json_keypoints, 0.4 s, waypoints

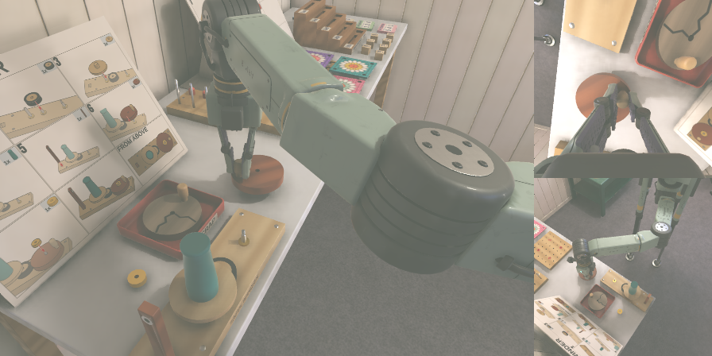R 774 -303 70, 0 0 -100, 100 -1 0, 16. Camera 693 228 485, 4 -76 -64, -100 -6 1
{"arm": {"points": [774.0, -303.1, 189.8, 756.5, -303.1, 69.7, 792.4, -303.6, 69.8]}}

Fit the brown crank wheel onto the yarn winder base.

{"arm": {"points": [767.1, -271.5, 222.1, 755.7, -262.7, 102.2, 778.2, -279.5, 102.1]}}
